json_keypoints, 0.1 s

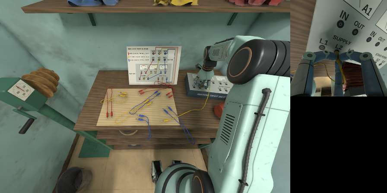R 535 -209 1003, -4 -20 -98, -23 -95 21, 8, tips 0 -13 133, 9 5 133, -10 6 133. Base. Camera 47 209 1521, 60 -1 -80, -1 -100 0
{"arm": {"points": [539.3, -185.0, 1120.7, 537.7, -196.2, 1000.4, 531.4, -222.5, 1006.1], "thumb": [0.0, -13.1, 132.8], "index": [9.0, 5.1, 133.0], "middle": [-10.5, 5.8, 132.8]}, "base": [0.0, 0.0, 0.000]}

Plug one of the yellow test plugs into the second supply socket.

{"arm": {"points": [538.3, -185.9, 1118.7, 535.8, -200.8, 999.2, 531.3, -219.8, 1003.3], "thumb": [0.0, -0.1, 124.8], "index": [-6.0, -2.9, 120.0], "middle": [4.5, -3.2, 120.8]}, "base": [-0.2, 0.1, 0.000]}
